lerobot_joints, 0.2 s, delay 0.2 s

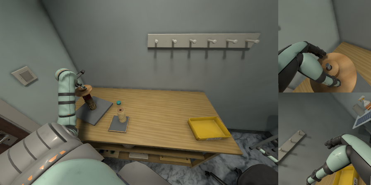R joints -13 25 4 130 29 -23 106, 429 -271 309, 68 72 11, 73 -68 -4, 81, tips 13 -10 103, 18 89 104, 3 90 105. L joints 4 38 53 107 50 -120 100, 290 690 272, 42 5 -91, 12 -99 0, 69, tips 13 1 105, 18 -81 107, 4 -81 106. Torso joints 340. Base. Head 33 40. Camera 83 47 678, 62 42 -67, 54 -84 -2
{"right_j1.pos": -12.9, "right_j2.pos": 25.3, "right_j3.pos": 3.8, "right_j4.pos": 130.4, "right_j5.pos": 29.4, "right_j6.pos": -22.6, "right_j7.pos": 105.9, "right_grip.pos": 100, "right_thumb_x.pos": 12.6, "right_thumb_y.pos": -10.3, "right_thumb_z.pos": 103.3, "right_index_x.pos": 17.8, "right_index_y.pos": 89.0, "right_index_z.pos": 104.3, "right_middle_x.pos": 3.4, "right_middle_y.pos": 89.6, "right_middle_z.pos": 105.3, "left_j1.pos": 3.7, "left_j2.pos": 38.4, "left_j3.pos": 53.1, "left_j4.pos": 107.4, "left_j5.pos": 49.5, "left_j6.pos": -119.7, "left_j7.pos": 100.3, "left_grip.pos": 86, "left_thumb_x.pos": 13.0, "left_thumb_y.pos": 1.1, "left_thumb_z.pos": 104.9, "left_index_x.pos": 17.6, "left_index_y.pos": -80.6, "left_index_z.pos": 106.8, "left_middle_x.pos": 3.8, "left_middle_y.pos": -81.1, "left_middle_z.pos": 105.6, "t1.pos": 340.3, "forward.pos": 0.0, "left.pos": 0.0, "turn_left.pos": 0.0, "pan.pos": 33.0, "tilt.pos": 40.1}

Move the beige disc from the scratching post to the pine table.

{"right_j1.pos": -12.8, "right_j2.pos": 25.3, "right_j3.pos": 3.8, "right_j4.pos": 130.6, "right_j5.pos": 29.5, "right_j6.pos": -22.9, "right_j7.pos": 106.0, "right_grip.pos": 100, "right_thumb_x.pos": 12.6, "right_thumb_y.pos": -10.3, "right_thumb_z.pos": 103.3, "right_index_x.pos": 17.8, "right_index_y.pos": 89.0, "right_index_z.pos": 104.3, "right_middle_x.pos": 3.4, "right_middle_y.pos": 89.6, "right_middle_z.pos": 105.3, "left_j1.pos": 2.2, "left_j2.pos": 37.5, "left_j3.pos": 52.4, "left_j4.pos": 106.8, "left_j5.pos": 48.3, "left_j6.pos": -116.2, "left_j7.pos": 99.7, "left_grip.pos": 45, "left_thumb_x.pos": 13.0, "left_thumb_y.pos": -17.6, "left_thumb_z.pos": 104.7, "left_index_x.pos": 17.6, "left_index_y.pos": -66.3, "left_index_z.pos": 106.0, "left_middle_x.pos": 3.8, "left_middle_y.pos": -62.1, "left_middle_z.pos": 105.6, "t1.pos": 339.2, "forward.pos": 0.0, "left.pos": 0.0, "turn_left.pos": 0.0, "pan.pos": 33.0, "tilt.pos": 40.1}
